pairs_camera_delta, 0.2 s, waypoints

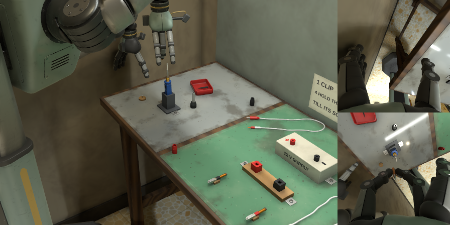R -23 -202 1372, 4 87 49, 15 48 -86, 3, tips 0 -11 145, 23 93 136, 0 10 146, -23 95 136. L -150 -176 1660, 3 84 54, 80 31 -52, 126, tips 0 76 145, 23 -74 147, 0 -74 147, -23 -74 147. Camera 1571, -3 -84 -54

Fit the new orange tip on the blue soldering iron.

R: position x=+13 y=+3 z=-9 rotation rx=-0.2 ry=+0.2 rz=-0.4 grip=-3 thumb thumb_x=+0 thumb_y=+3 thumb_z=-1 index index_x=+0 index_y=+1 index_z=+0 middle middle_x=+0 middle_y=-4 middle_z=-1 ring ring_x=+0 ring_y=-2 ring_z=+1 | L: position x=+0 y=+0 z=+0 rotation rx=+0.1 ry=+0.0 rz=+0.0
